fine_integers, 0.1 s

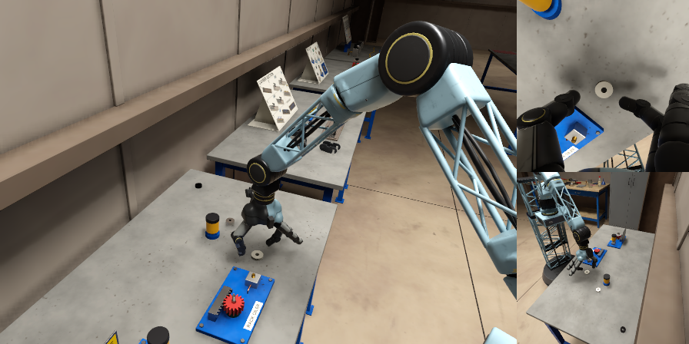R 760 -93 48, 5 -1 -100, -36 -93 -1, 66, tips 0 -53 176, 30 121 161, 0 37 165, -30 125 157. Base. Camera 188 527 773, 60 -63 -49, -70 -71 6
75974,-9320,4826,30863,-5720,738,6623,0,-5251,17581,3034,12058,16066,0,3702,16464,-3034,12466,15708,0,0,0

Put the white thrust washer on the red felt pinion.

76241,-9719,4015,30746,-6109,54,5372,0,-4199,16570,3034,12455,15682,0,3458,16053,-3034,12426,15722,-1,1,0
